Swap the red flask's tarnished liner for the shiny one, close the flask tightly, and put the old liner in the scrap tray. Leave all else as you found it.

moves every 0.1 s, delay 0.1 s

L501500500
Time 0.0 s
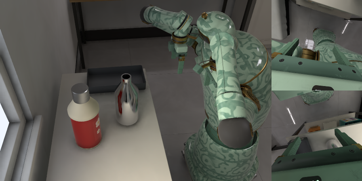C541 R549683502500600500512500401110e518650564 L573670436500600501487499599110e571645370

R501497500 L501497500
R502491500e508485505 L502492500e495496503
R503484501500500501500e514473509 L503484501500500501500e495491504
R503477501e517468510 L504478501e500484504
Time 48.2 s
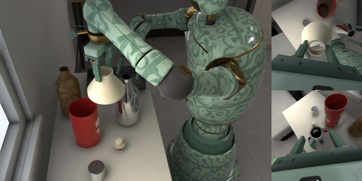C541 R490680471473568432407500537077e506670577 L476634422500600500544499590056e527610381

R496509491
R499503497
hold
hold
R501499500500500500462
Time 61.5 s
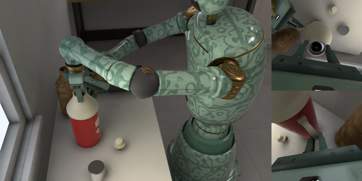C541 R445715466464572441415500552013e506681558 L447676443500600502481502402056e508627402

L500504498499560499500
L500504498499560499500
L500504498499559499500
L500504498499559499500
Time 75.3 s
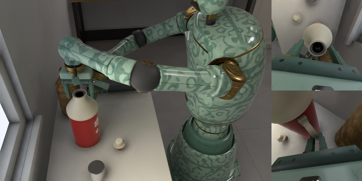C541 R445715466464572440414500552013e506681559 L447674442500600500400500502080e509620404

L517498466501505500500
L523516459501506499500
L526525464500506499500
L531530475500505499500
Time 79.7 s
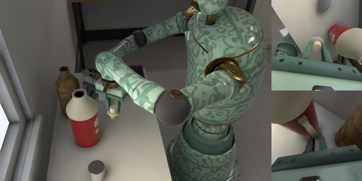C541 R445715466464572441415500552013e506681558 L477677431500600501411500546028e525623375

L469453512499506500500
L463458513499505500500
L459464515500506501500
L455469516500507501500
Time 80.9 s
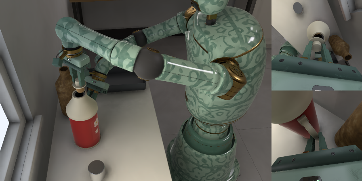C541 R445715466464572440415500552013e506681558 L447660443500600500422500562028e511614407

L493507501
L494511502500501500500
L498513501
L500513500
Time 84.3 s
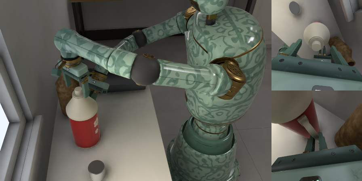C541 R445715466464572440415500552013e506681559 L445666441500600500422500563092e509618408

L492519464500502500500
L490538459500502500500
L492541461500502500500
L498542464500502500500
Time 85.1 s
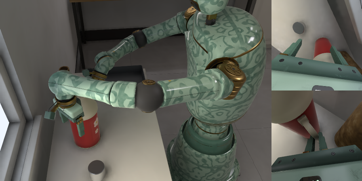C541 R445715466464572440415500552013e506681559 L443697412500600500425500567092e512634389

L526544474500502500500
L530543476
L531541478500501500500
L530538480501502500500
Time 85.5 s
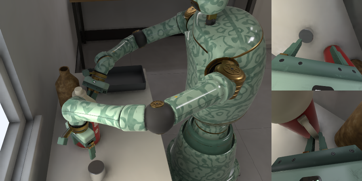C541 R445715466464572440415500552013e506681559 L455715401500600500427500568092e520642376

L526532483
L517519490
hold
L500500500
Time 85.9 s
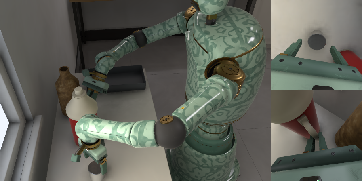C541 R445715466464572440415500552013e506681559 L462724396500600501428500569092e525646370

hold
L500501500
L500510500
L500521500499500500500
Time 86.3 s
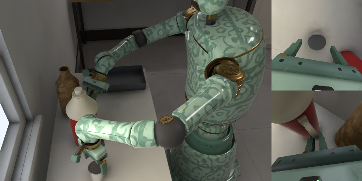C541 R445715466464572441415500552013e506681558 L461726396500600501428500569092e525647370

L500526500
L499526500
L500525500
L501523500
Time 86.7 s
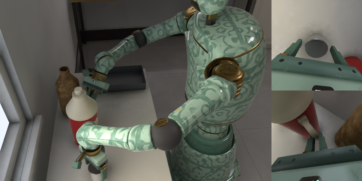C541 R445715466464572440415500552013e506681559 L461737396500600500428501569092e523653373

L501513500
L500504500
hold
hold
L501499500500500500460
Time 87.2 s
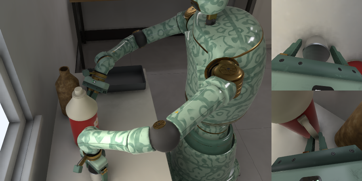C541 R445715466464572440415500552013e506681559 L461741396500600500428500569092e522655374

L501499500500500500460
L501499500500500500460
L500499500500500500490
L500497500500500500490
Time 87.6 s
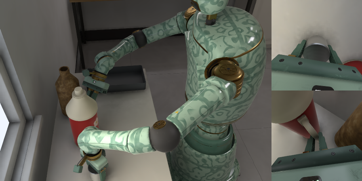C541 R445715466464572440415500552013e506681559 L461741396500600500428501569067e522655374

L500487500500500501490
L500475500
L500461499500501500500
L500451500
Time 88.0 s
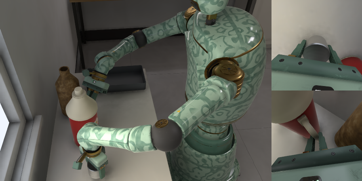C541 R445715466464572440415500552013e506681559 L461731396499600500428500569067e524650371

L500447500
L501446500
L500446501
L499446502500501499500
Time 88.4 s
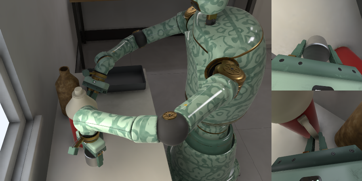C541 R445715466464572440415500552013e506681558 L461709396499600500428500570067e527639369

L498447505
L497448509
L495450515
L492452521500501500500
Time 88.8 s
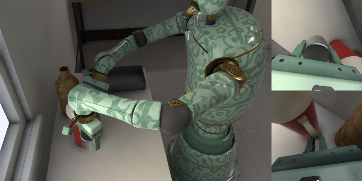C541 R445715466464572440415500552013e506681558 L460687400500600500429500571067e526629372

L490455526
L489458530
L488462535
L486466539
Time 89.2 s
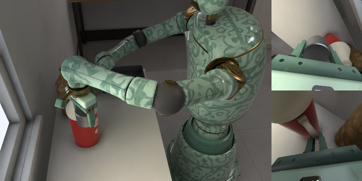C541 R445715466464572441415500552013e506681558 L455668415500600500430500571067e521620382

L485470541499501501500
L484473542
L484477544500501500500
L484483545
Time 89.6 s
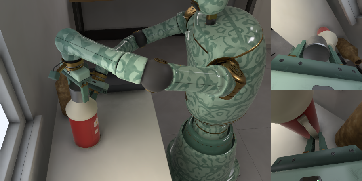C541 R445715466464572440415500552013e506682558 L449658431500600499431501572067e514614399

L487501538500501501500
L491516527500501501500
L496515513
L499505505
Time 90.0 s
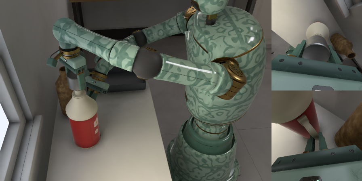C541 R445715466464572440415500552013e506682559 L445662443500600499432501573067e509616410

hold
hold
L500505499
L499511499
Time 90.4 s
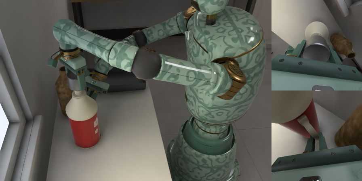C541 R445715466464572440415500552013e506681558 L445663443500600500432500573067e509617410

L499518499
L500522500
L501520500
L501515500
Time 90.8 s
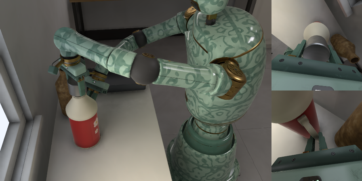C541 R445715466464572440415500552013e506681559 L445671443500600500432500573067e508621408

L501513500
L501511500
L500509500
hold
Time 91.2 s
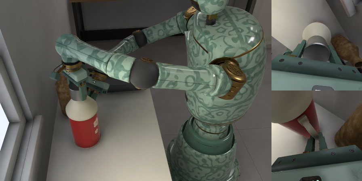C541 R445715466464572440415500552013e506682559 L445675443500600500432501573066e507623406

R501500500501500500500
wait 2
L500506500
L500513500
R500500500 L500518500
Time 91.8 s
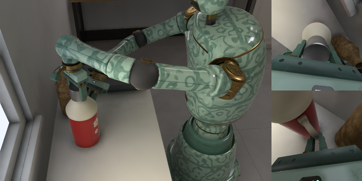C541 R445715466464572440415500552013e506682559 L445677443500600500432500573066e507624406

L500518500
L500518500
hold
L500518500
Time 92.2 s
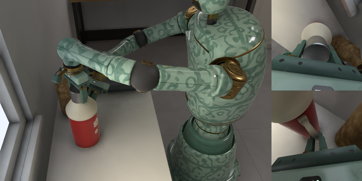C541 R446715466464572441415500552013e506682558 L445678443499600500431499573067e507625405

hold
L500517500
L500513500
L500508500
L499503500
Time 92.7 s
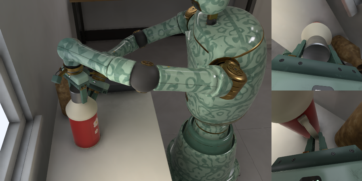C541 R446715466464572441415500552013e506682558 L445678443499600500431499573066e507625405

L500499500
L500498500
hold
L501498500
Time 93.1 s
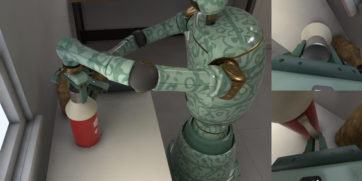C541 R445715466464572440415501552013e506681559 L445678443499600500432500573066e507625405

hold
R501500500501500501540 L501498500500500499526
R501500500501500501540
R500500500501500501540
R500500500501500500532
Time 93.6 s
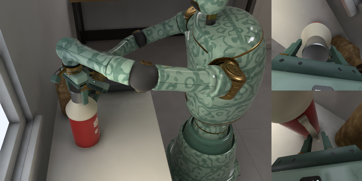C541 R445715465464572441415500552055e506681558 L445678443500600500431500573092e507624406

R500499500500500500500
hold
R501498502 L501498500
R507488510 L501489500
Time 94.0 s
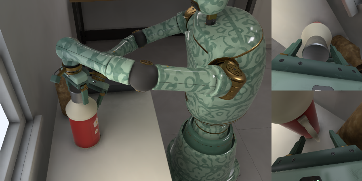C541 R445715465464572441415500552078e506681559 L445678443500600500431500573092e507624406

R512475520 L500478500
R514463524500502500500 L500471501
R512456522501504499500 L501469500
R504451516501505499500 L504469496
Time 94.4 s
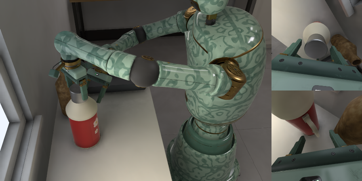C541 R450704473462572442416499554078e505675569 L445669443500600500432500573092e508619408

R495449511501505499500 L508469493
R483453513501505499500 L514472488
R471459518501506499500 L518475483
R463465523501506500500 L521478480
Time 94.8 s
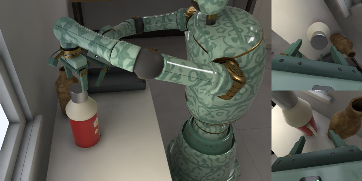C541 R446684479459573446420500560078e502663570 L449656439500600500432500573092e513612404

R461470524501506500500 L523481479
R463475523501505500500 L523483479
R469480519500504500500 L521486481
R482488511500503501500 L513491488
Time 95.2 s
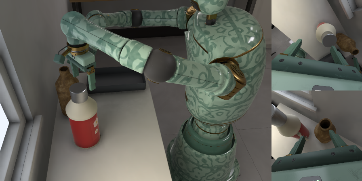C541 R429671490456574450425500566078e500655568 L458648429499600500432500573092e520607393

R494495505 L505497496
hold
hold
hold
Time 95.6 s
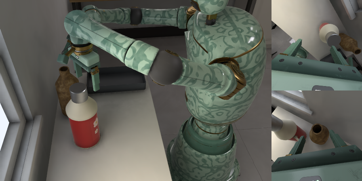C541 R427670491454574450426500567078e500654568 L459647428500600500432500573092e521607392

hold
R495508495
R490516490500500499500
R488520487
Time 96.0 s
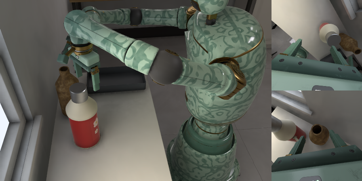C541 R425675488455574450426500567078e499655565 L459648428500600500432500573092e521607392

R488519488500499500500
R489517489
R491515490
R495509493
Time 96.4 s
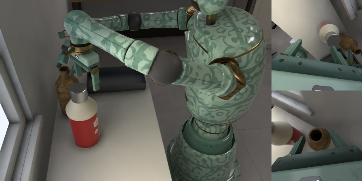C541 R420681484456574450426500567078e498658558 L459648428500600500432500573092e521607392

hold
hold
hold
R500500500
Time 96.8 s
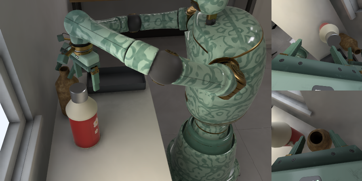C541 R420682484455574450426500567078e498658558 L459647428500600500432500573092e521607392

R500500500500500500462
hold
hold
hold
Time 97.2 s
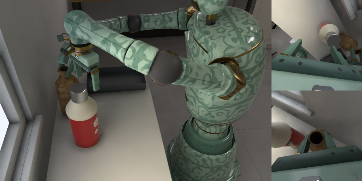C541 R420682484455574450426500567043e498658557 L459648428500600500432500573092e521607392

R501497500
R502486501500500500495
R504472504e499489503
R512462513 L502499500
R521459524
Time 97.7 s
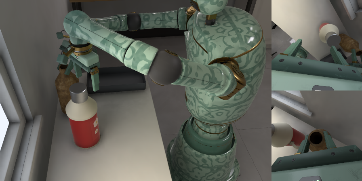C541 R421675485456575450426501567043e498654560 L459648428500600500432500573092e521607392

R528467534
R533476540
R537486542500500500500
R538490543 L501499500
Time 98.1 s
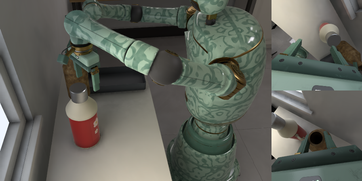C541 R433663499455574450426500567043e503651579 L459648428500600500432500573092e521607392

R538493543
R538493544
R538494544
R539495544
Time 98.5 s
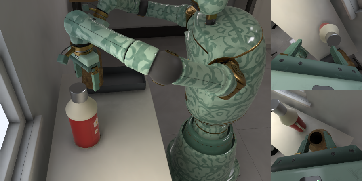C541 R448660517455574450426500567043e515652597 L459648428500600500432500573092e521607392

R539497543
R538500543
R535507541
R531517536
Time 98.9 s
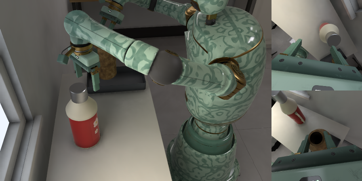C541 R465661536455574450426500567043e533653613 L459648428500600500432500573092e521607392

R521527522
R510533508
R503534501
R501531500
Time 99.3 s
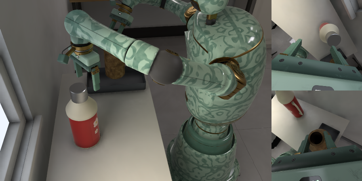C541 R470672542454574450426500567043e544655619 L460648428500600500432500573092e521607392

R502524501
R502516501
R501508500
R501504500
